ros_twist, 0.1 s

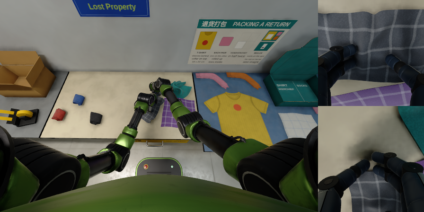R 678 19 826, 24 -9 -97, -37 -93 0, 2, tips 0 -10 146, 12 9 147, -12 9 146. L 547 50 822, 0 0 -100, 88 -48 0, 44, tips 0 31 146, 12 -30 147, -12 -30 147. Base. Head 0 62. Camera 99 0 1694, 47 0 -88, 0 -100 0

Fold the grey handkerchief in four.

right_twist: {linear: {x: 0.000, y: 0.000, z: 0.000}, angular: {x: 0.00, y: 0.00, z: 0.00}}
right_gripper: {position: 0.003}
right_thumb: {thumb_x: 0.000, thumb_y: 0.000, thumb_z: 0.000}
right_index: {index_x: 0.000, index_y: 0.000, index_z: 0.000}
right_middle: {middle_x: 0.000, middle_y: 0.000, middle_z: 0.000}
left_twist: {linear: {x: 0.000, y: 0.000, z: 0.000}, angular: {x: 0.00, y: 0.00, z: 0.00}}
left_gripper: {position: 0.044}
left_thumb: {thumb_x: 0.000, thumb_y: 0.000, thumb_z: 0.000}
left_index: {index_x: 0.000, index_y: 0.000, index_z: 0.000}
left_middle: {middle_x: 0.000, middle_y: 0.000, middle_z: 0.000}
cmd_vel: {linear: {x: 0.000, y: 0.000}, angular: {z: 0.00}}
head: {pan: 0.00, tilt: 0.00}
